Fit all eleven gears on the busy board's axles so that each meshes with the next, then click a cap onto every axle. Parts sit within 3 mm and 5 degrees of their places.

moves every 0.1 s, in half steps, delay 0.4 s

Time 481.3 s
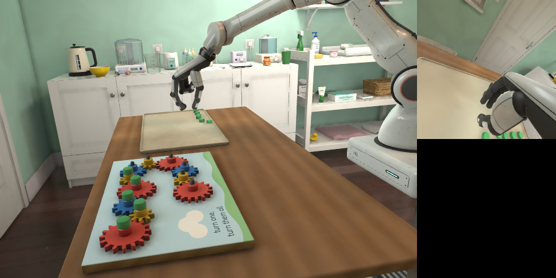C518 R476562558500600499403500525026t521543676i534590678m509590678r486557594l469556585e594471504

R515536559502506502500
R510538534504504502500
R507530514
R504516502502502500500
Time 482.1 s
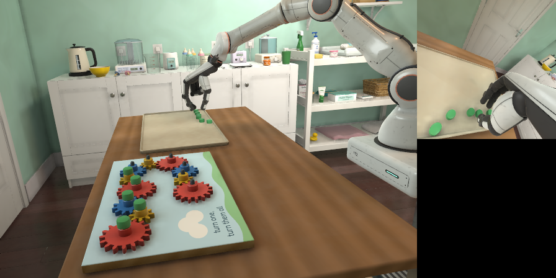C518 R483571587500600500406500534026t521543676i534590678m509590678r486557594l469556585e592480517

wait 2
R500496496
hold
R502496496
hold
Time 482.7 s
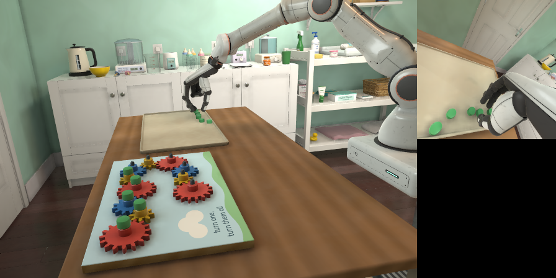C518 R483572587500600500406500535026t521543676i534590678m509590678r486557594l469556585e592480517

R502498498
R502500500
R502514502
R504526504
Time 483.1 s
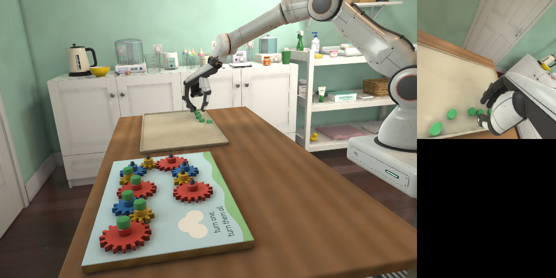C518 R483572587500600500406500535026t521543676i534590678m509590678r486557594l469556585e592479516

R504528502
R502516500
R502508498
hold
